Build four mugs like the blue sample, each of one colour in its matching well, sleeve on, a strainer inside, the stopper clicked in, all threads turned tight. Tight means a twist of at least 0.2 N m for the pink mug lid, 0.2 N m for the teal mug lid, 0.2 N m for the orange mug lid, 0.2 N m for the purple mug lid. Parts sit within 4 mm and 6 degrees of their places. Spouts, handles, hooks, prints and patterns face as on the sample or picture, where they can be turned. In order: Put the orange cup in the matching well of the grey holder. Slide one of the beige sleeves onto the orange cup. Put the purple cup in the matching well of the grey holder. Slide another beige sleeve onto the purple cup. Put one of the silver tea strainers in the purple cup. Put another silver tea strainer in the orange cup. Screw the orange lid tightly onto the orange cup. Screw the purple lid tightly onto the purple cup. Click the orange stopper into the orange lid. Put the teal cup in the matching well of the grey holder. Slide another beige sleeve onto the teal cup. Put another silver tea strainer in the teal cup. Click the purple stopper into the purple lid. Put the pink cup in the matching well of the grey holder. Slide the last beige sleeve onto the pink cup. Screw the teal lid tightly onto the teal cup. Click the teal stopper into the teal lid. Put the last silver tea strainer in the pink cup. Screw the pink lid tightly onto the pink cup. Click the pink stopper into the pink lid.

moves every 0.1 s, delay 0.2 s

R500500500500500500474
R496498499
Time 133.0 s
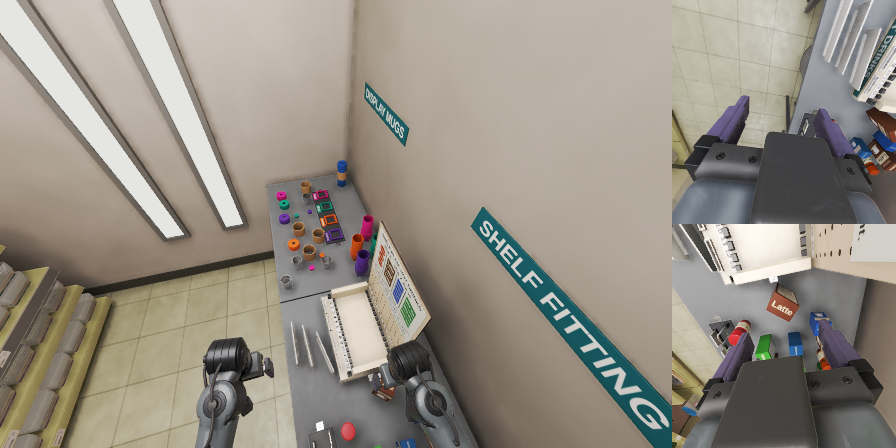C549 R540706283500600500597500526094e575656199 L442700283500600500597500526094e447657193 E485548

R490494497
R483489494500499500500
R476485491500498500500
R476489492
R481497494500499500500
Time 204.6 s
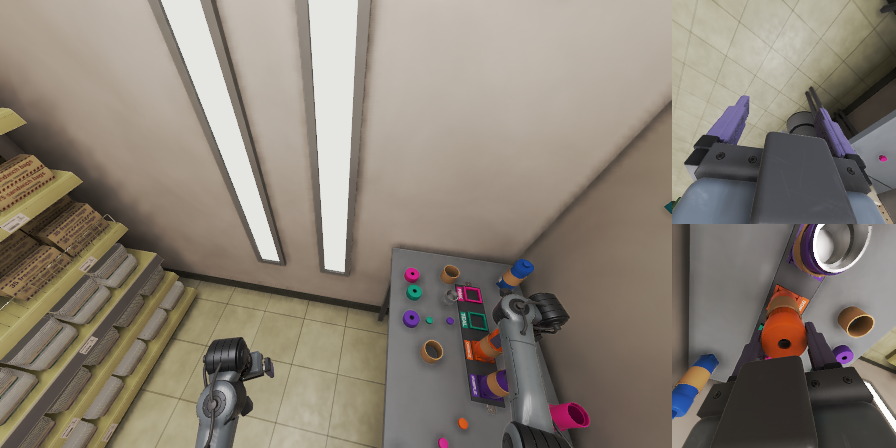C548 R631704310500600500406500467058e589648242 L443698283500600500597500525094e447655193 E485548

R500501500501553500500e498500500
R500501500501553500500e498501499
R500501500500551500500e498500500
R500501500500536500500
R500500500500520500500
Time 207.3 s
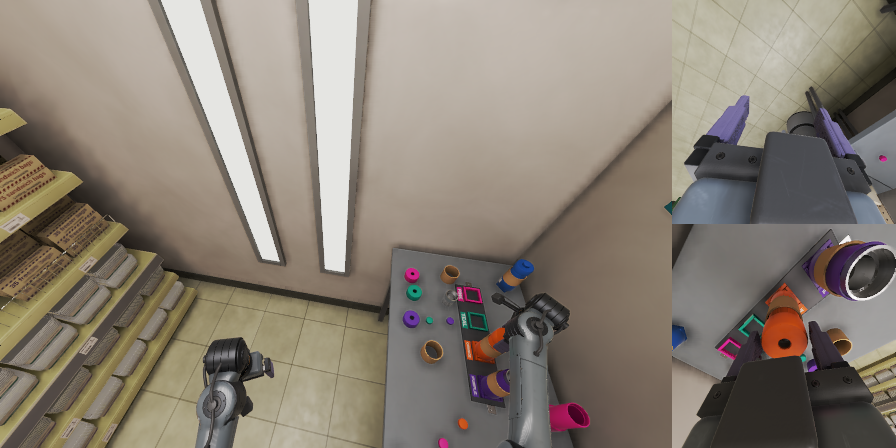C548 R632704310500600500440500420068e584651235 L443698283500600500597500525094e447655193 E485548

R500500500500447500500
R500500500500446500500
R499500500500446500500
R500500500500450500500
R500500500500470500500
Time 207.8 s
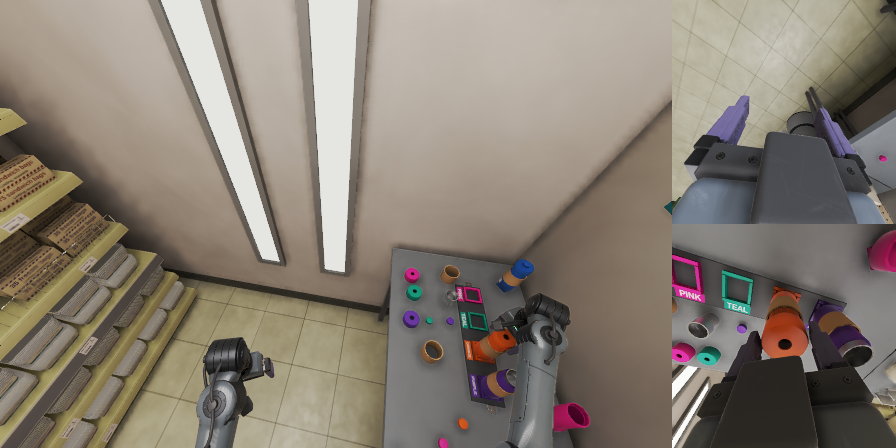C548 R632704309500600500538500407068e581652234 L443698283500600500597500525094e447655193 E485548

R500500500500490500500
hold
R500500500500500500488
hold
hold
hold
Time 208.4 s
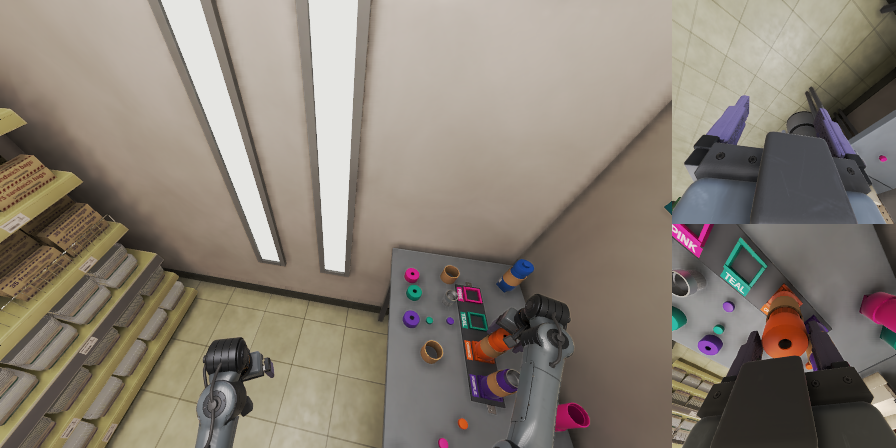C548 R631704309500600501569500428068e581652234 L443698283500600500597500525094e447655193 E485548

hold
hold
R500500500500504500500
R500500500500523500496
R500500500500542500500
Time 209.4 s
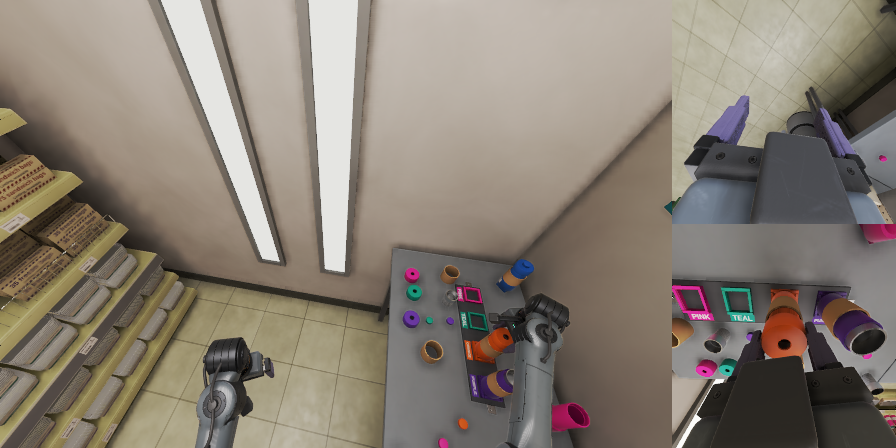C548 R632704309500600501493501400059e582652234 L443698283500600500597500525094e447655193 E485548

R499501500500552500500e502500501
R500501500500552501500
R500501500500552501500
R499501500500551500500
R499501500500552500500
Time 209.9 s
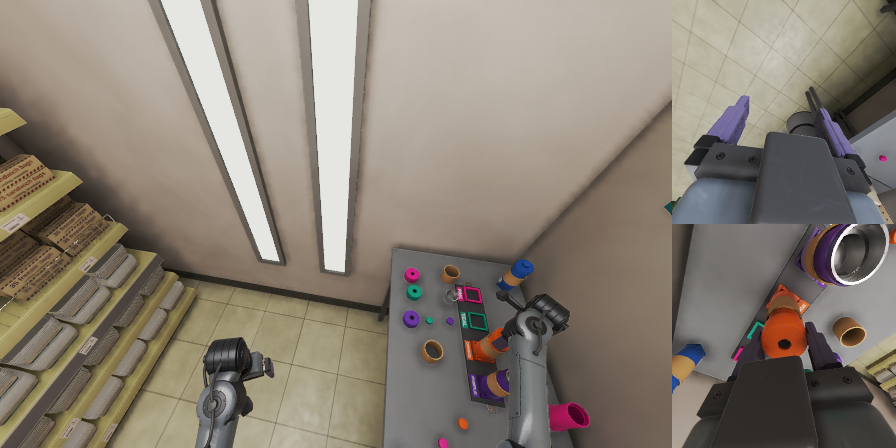C548 R632704309500600500412500452059e584651235 L443698283500600500597500525094e447655193 E485548

R499501500500552501500
R499501500500552501500
R499501500500552501500
R499500500500550501500
R499500500500536500500
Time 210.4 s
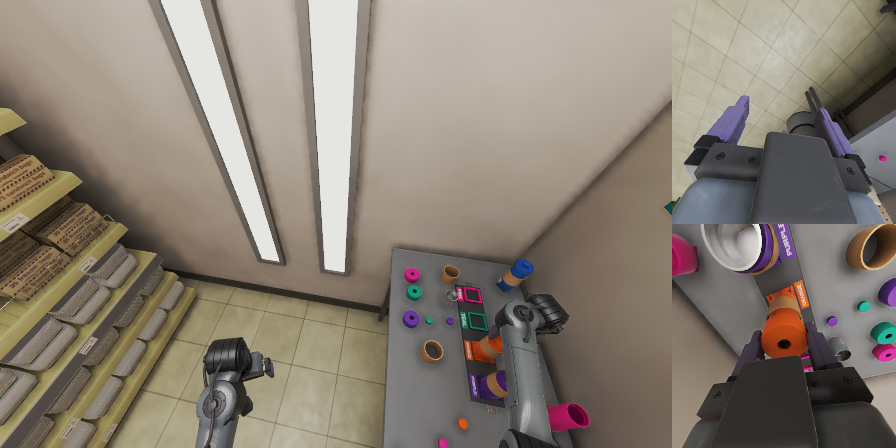C548 R632704309500600500411500546059e587649239 L443698283500600500597500525094e447655193 E485548

R500500501500521500500
R500501501500510500500
R500501500
hold
hold
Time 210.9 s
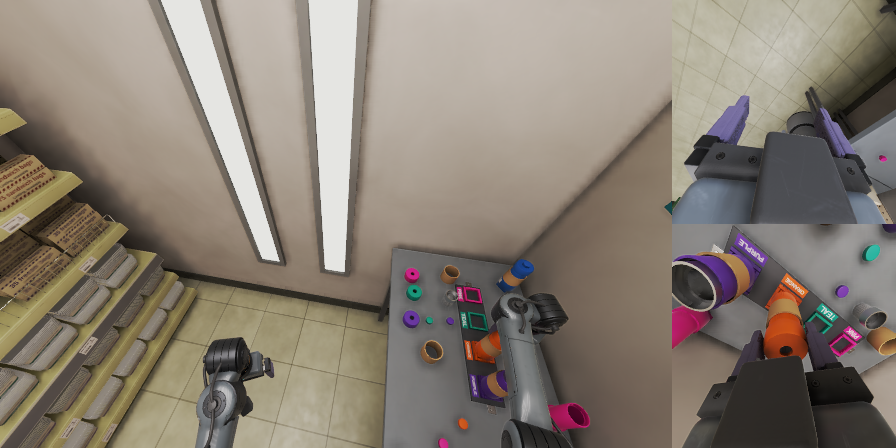C548 R631704310501600500442501581059e589647243 L443698283500600500597500525094e447655193 E485548

R500501500500501501516
hold
hold
hold
R500500500
hold
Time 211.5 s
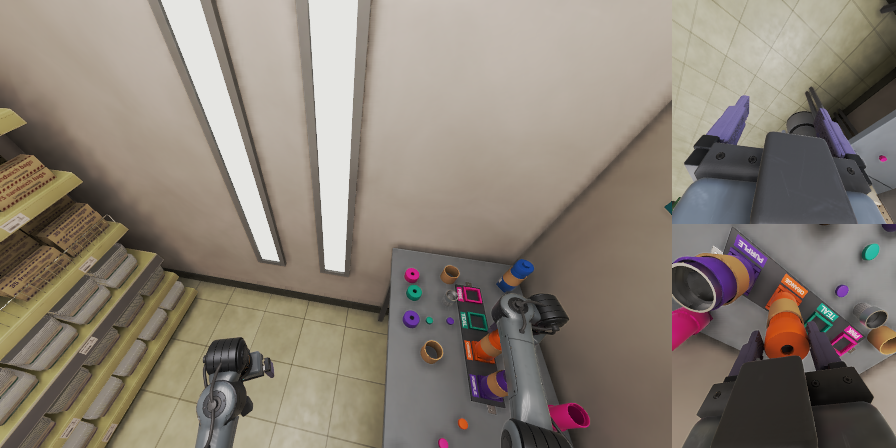C548 R631704310500600500443500582071e589647243 L443698283500600500597500525094e447655193 E485548

R500496500500497500500
R500489500500494500500
R499481501500490499500e514500486
R494475503500485500500e517499485
R484478507500481500500
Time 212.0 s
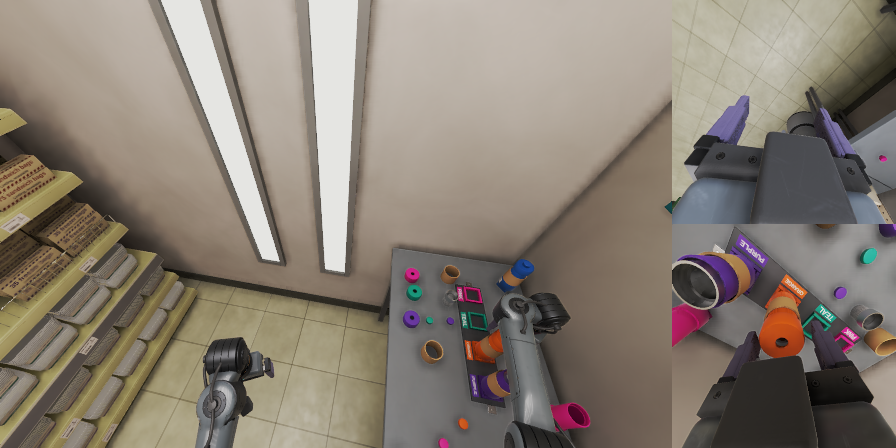C548 R631702310500600500439500579074e591647241 L443698283500600500597500525094e447655193 E485548

R473486514500479500500
R463495519500477501500
R457501521500475501500
R457508522500475500500
R460519521500475500500
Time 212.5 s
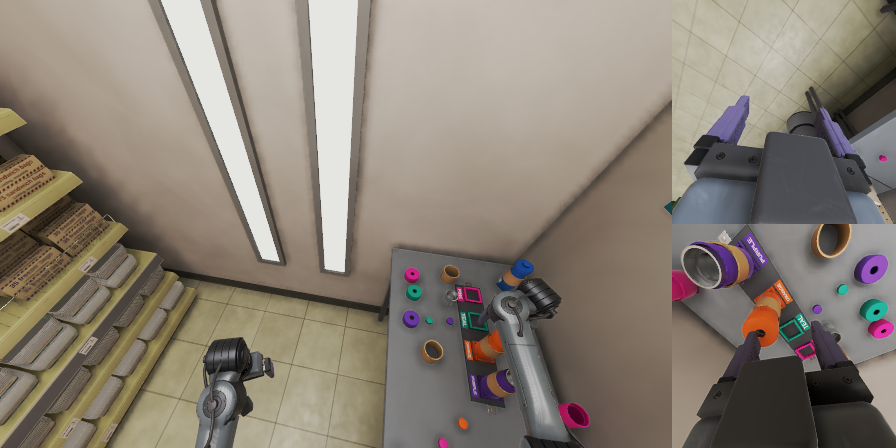C548 R620693315500600500415500552074e595647238 L443698283500600500597500525094e447655193 E485548

R463527519501475501500
R464531518501475500500
R465532517500475500500
R466532517500476500500
R467532517501476500500
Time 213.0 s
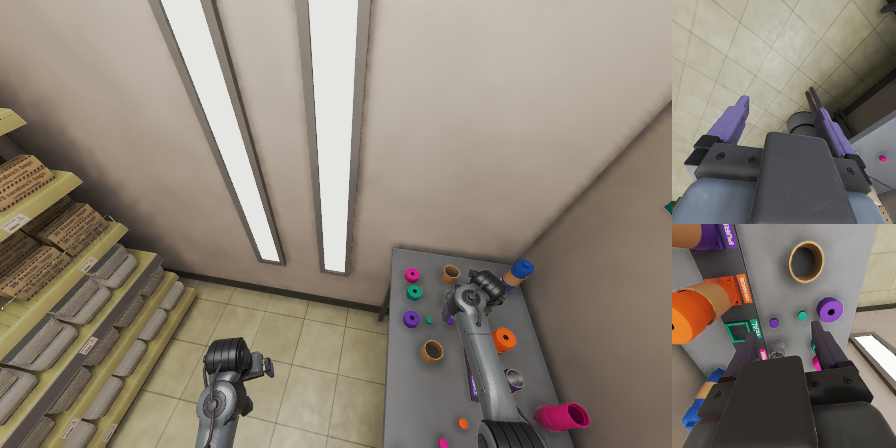C548 R599704326500600500400500507074e578649245 L443698283500600500597500525094e447655193 E485548

R466532517501475500500
R468532516500476500500
R472531515500478500500
R480526511501482500500
R488519506501488500500
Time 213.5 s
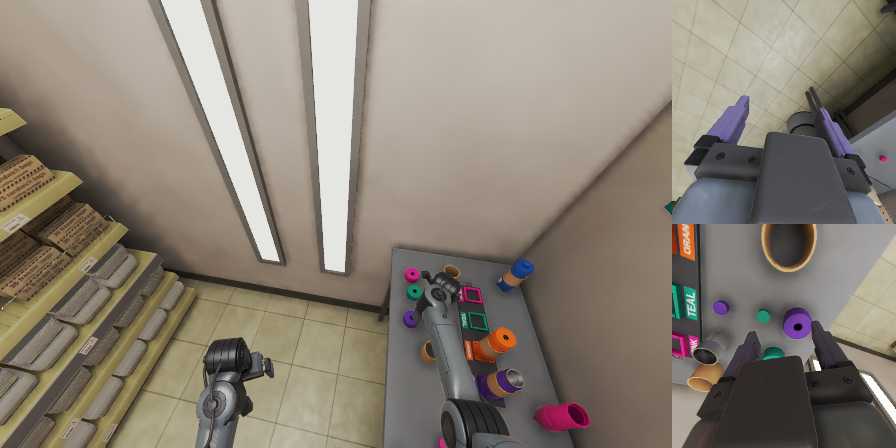C548 R580722336500600499408500460074e563646253 L443698283500600500597500525094e447655193 E485548

R495511502500493500500
hold
hold
R501500500
hold
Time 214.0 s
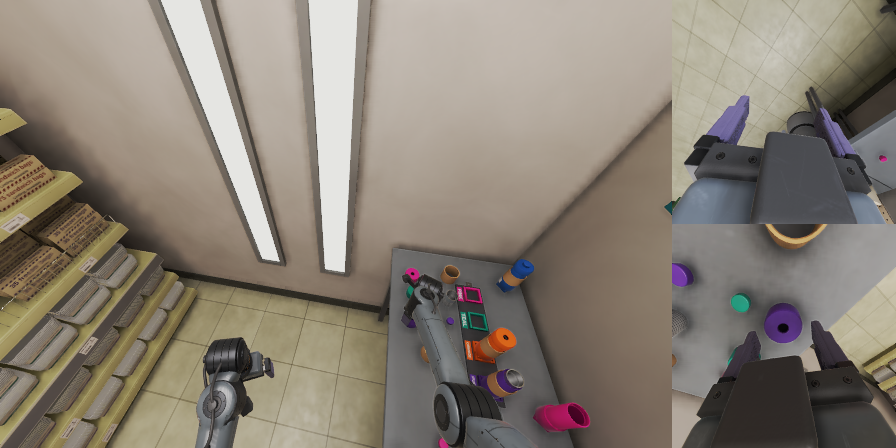C548 R573731339500600500419500442074e561643258 L443698283500600500597500525094e447655193 E485548

hold
hold
hold
R501500499
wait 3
R500505500
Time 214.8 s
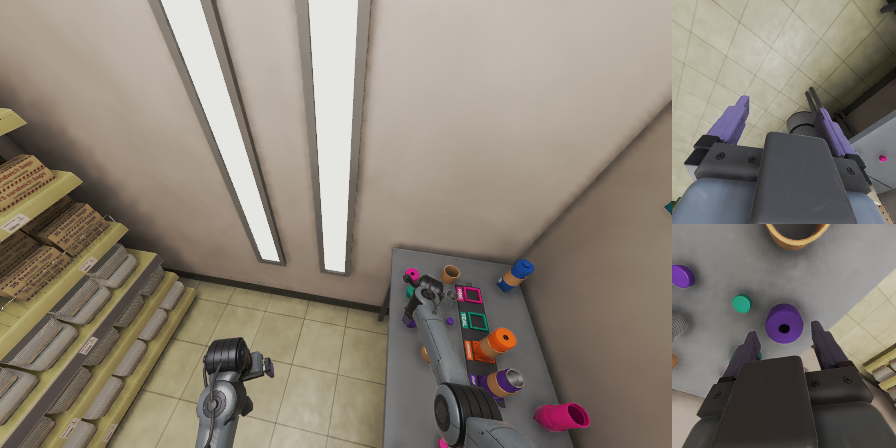C548 R574731339500600500418500442074e561643258 L443698283500600500597500525094e447655193 E485548

R500511500
R500516500
R500519500
R500517500
R500511500
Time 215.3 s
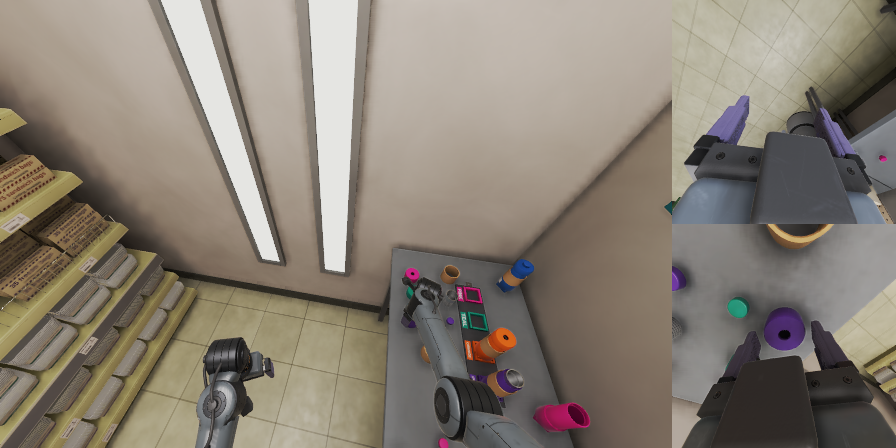C548 R574737339500600500418500442074e562642260 L443698283500600500597500525094e447655193 E485548

R500505500
R500502500
hold
R500500500501500500481
hold
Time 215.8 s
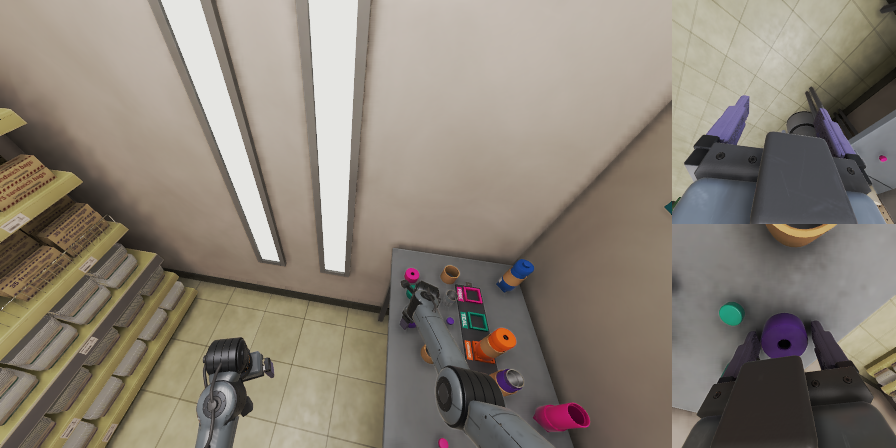C548 R574741339500600500418500442074e563639264 L443698283500600500597500525094e447655193 E485548

hold
hold
hold
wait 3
R502493500500495500496
R505485499500489500500
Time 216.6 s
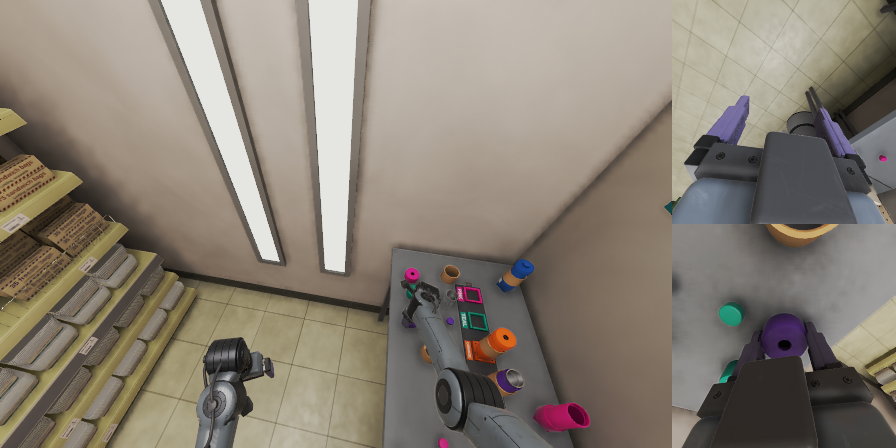C548 R574741339500600501418500442058e563640263 L443698283500600500597500525094e447655193 E485548

R511476496500481500500e508515477
R517469494499474500500e515516473
R526466492499469500500
R531465491500467500500
R533465490500466500500
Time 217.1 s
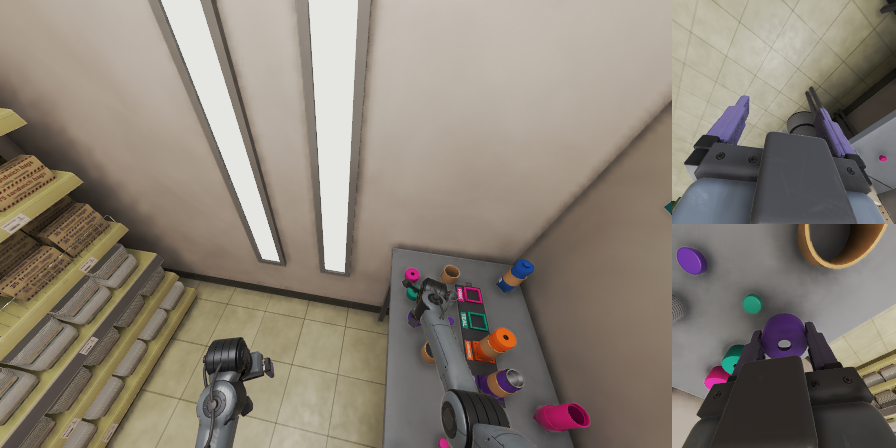C548 R578731337500600500437500422058e566645254 L443698283500600500597500525094e447655193 E485548

R533466489499467500500
R530472491499469500500
R525481493500472500500
R515492495500480500500
R508499497500487500500
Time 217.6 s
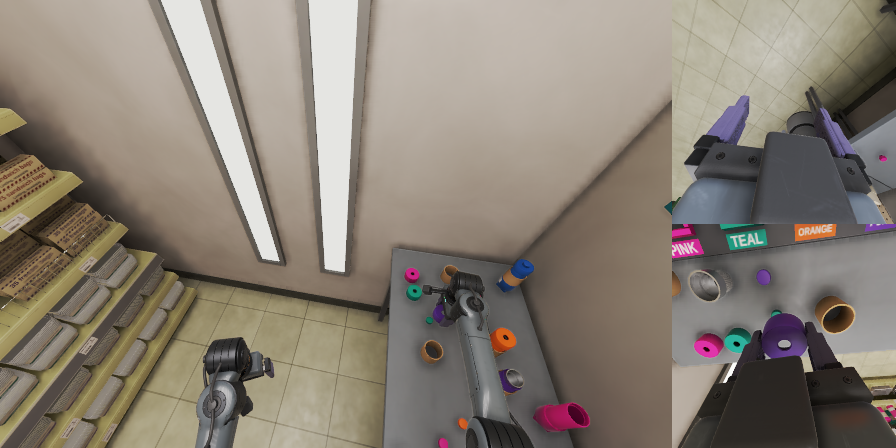C548 R595713332500600500495500400058e575650244 L444698283500600500597500525094e447655193 E485548

hold
R501501500
R500500501500500500500
hold
R500500500 B499501500
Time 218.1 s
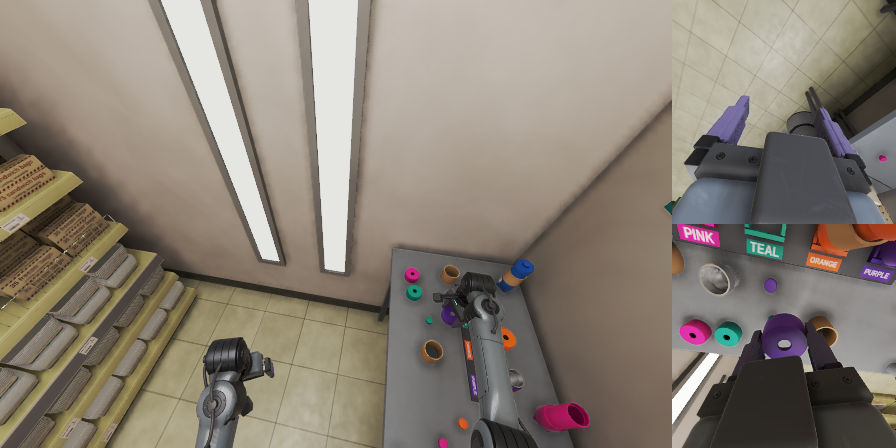C548 R600711331500600500517500401058e576650243 L443698283500600500597500525094e447655193 E485548

B494507494
B484518482
B475530471
B469537465
B468537464
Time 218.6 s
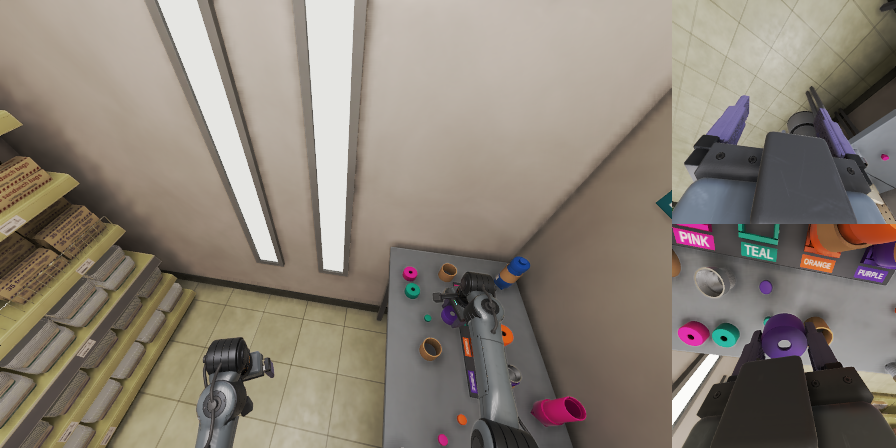C549 R596713325500600501516501401058e571653236 L439701278500600500597500524094e442658188 E485548

B473532469
B481522479
B492509491
hold
hold
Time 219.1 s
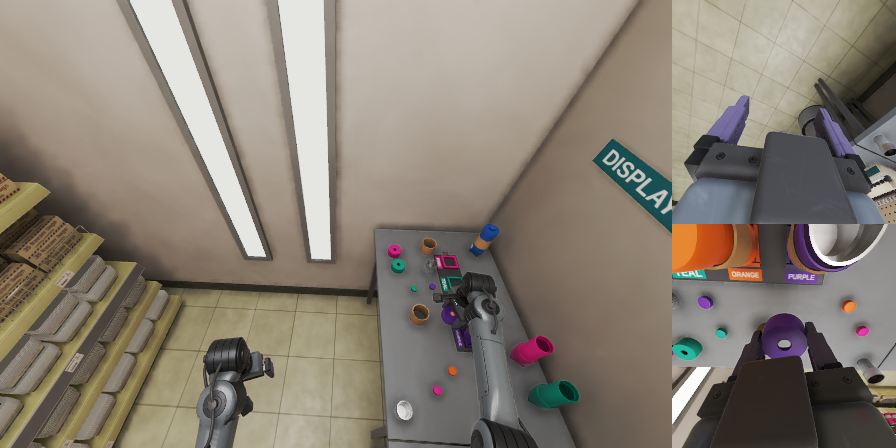C548 R599715332500600500517500401058e576653245 L443702284500600500597500525094e447658195 E485548

hold
hold
hold
hold
hold
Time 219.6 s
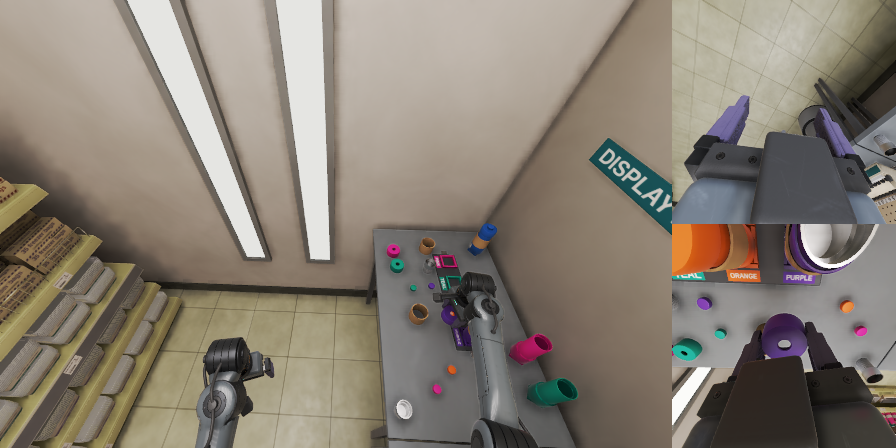C548 R599714334500600500517500402058e577653246 L443701285500600500597500526094e448658195 E485548

R501494499500495500500
R503486499500490500500
R508476498499483500500
R513470496499476500500
R520467494500471500500
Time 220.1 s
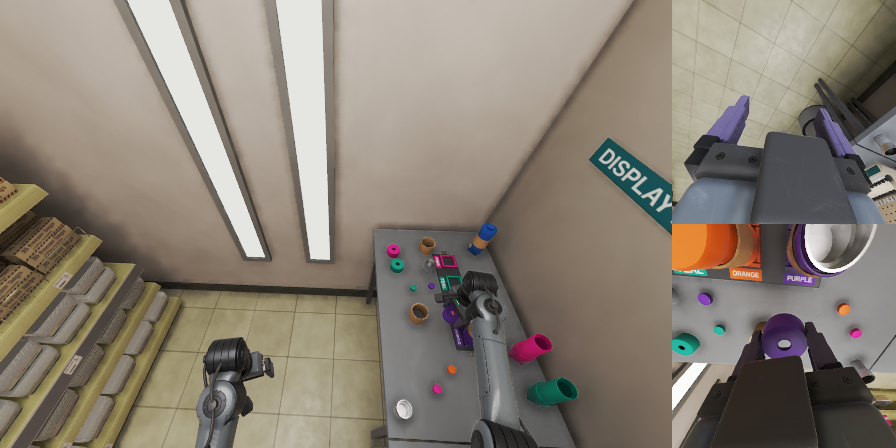C549 R599711330500600501524501403058e575653243 L442701284500600500597500525094e445658194 E485548

R526469492500469500500
R533478490500468500500
R537488488499468500500
R534498488499471500500
R528505491500475500500
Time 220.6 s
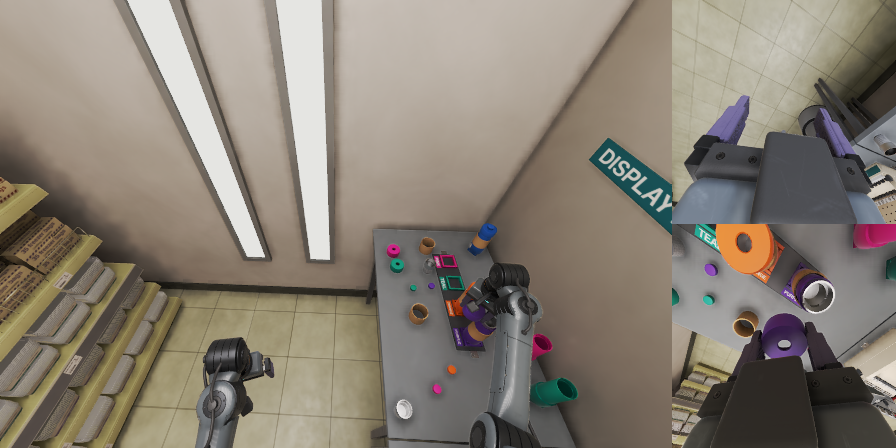C549 R611695327500600501570501429058e575652245 L442701284500600500597500525094e445658194 E485548

R518508494500481500500
R510508497500488500500
R504504499500495499500
R501501500
R500500500500500500500
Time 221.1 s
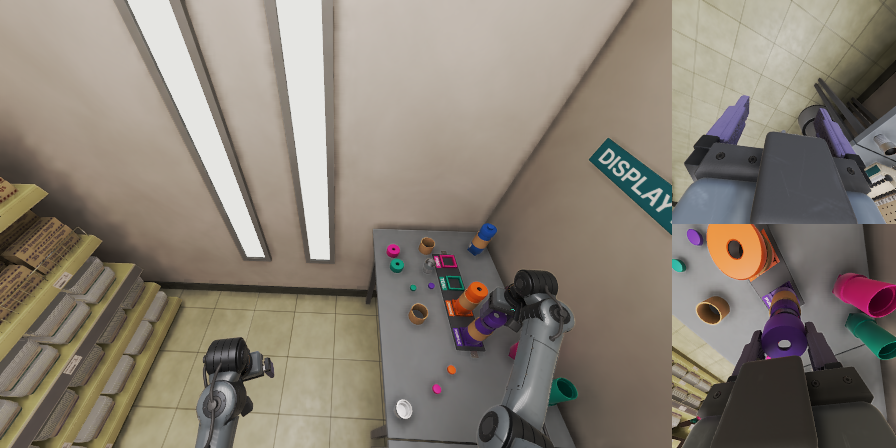C548 R625698326499600500594501465058e581651250 L443701285500600500597500526094e448658195 E485548

R500500500
R499501500
R499505500
R500509500
R500512500
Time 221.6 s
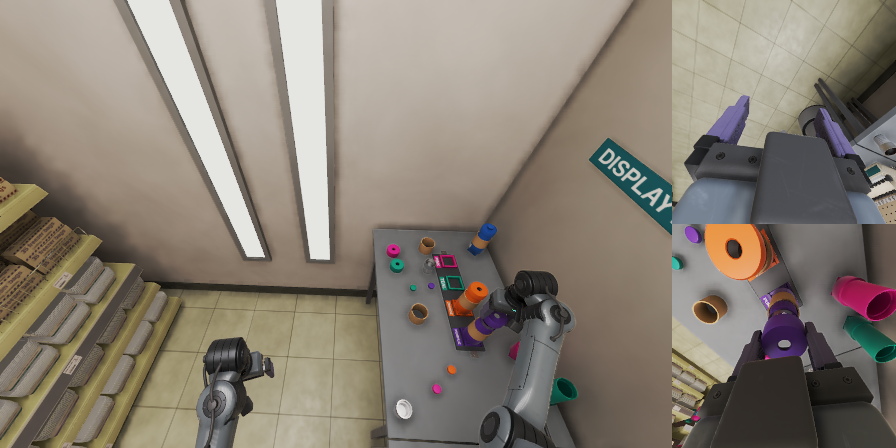C548 R625698326500600500594500466058e582651250 L443701285500600500597500526094e448658195 E485548

R500513500
R500510501
R500507501
R500505500
R500504500
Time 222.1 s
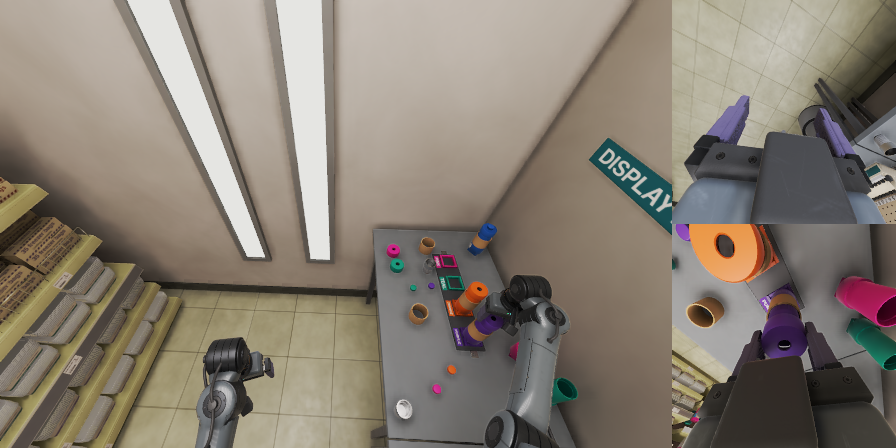C549 R624704322500600500594500465058e582651245 L442701284500600500597500525094e445658194 E485548

R500502500
hold
hold
R500502500
R500504500500503500500
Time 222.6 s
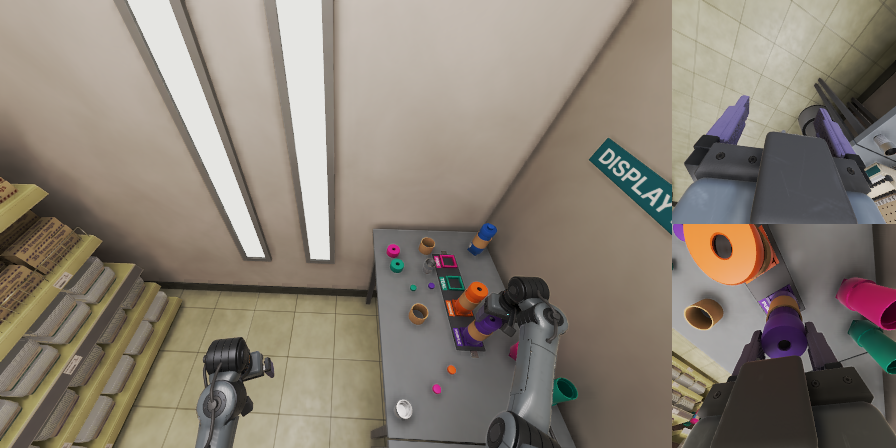C548 R625706326500600500594500466058e584651248 L443701285500600500597500526094e448658195 E485548

R500503500500521500500
R500501500500540500500
R499501500500548500500
R500501500500550500500
R500501500500551500500
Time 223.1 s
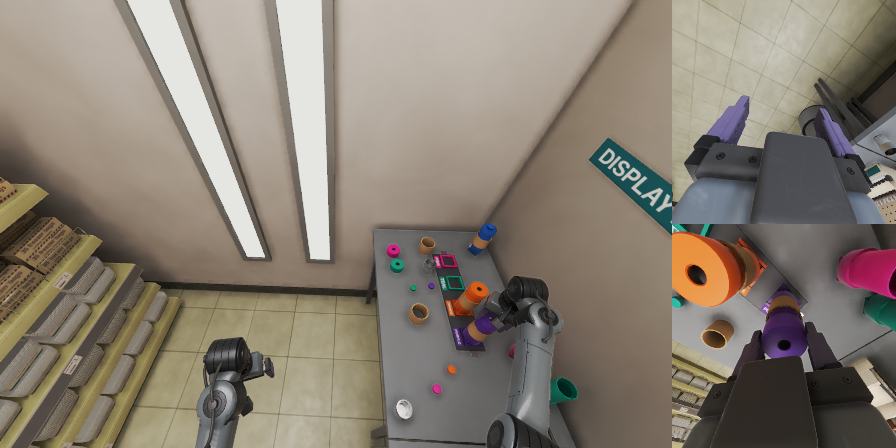C548 R625707326500600500573500432058e584652247 L443701285500600500597500526094e448658195 E485548

R500501500500551500500
R500501500500550500500
R500501500500549500500
R499501499500549500500
R499501499500550500500
